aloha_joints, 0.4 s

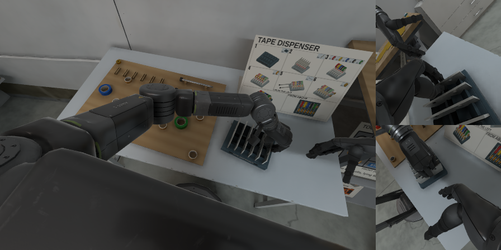R joints 48 70 -64 85 112 -79 -10, 333 -358 139, -71 27 -65, 68 53 -51, 96, tips 15 -12 123, 21 106 124, 4 106 125, -13 107 122, -28 104 102. L joints 57 -3 -85 68 77 -47 -37, 381 -208 69, 5 -7 -100, 14 99 -6, 0, tips 15 -40 124, 25 -54 125, 6 -54 125, -10 -43 56, -22 -42 51. Torso joints 349. Base. Head 19 61. Camera 59 17 673, 45 16 -88, 32 -95 -1
[1.000, -0.049, -1.478, 1.185, 1.346, -0.824, -0.650, 0.00, 0.015, -0.040, 0.124, 0.025, -0.054, 0.125, 0.006, -0.054, 0.125, -0.010, -0.043, 0.056, -0.022, -0.042, 0.051, 0.835, 1.215, -1.112, 1.479, 1.950, -1.377, -0.170, 1.00, 0.015, -0.012, 0.123, 0.021, 0.106, 0.124, 0.004, 0.106, 0.125, -0.013, 0.107, 0.122, -0.028, 0.104, 0.102, 0.349, 0.000, 0.000, 0.000, 0.326, 1.062]

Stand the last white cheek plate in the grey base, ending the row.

[0.998, -0.055, -1.473, 1.167, 1.360, -0.831, -0.666, 0.00, 0.016, -0.055, 0.118, 0.022, -0.046, 0.122, 0.005, -0.046, 0.121, -0.010, -0.043, 0.056, -0.022, -0.042, 0.050, 0.835, 1.216, -1.112, 1.479, 1.950, -1.377, -0.170, 1.00, 0.015, -0.012, 0.123, 0.021, 0.106, 0.124, 0.004, 0.106, 0.125, -0.013, 0.103, 0.122, -0.028, 0.103, 0.103, 0.349, 0.000, 0.000, 0.000, 0.326, 1.061]
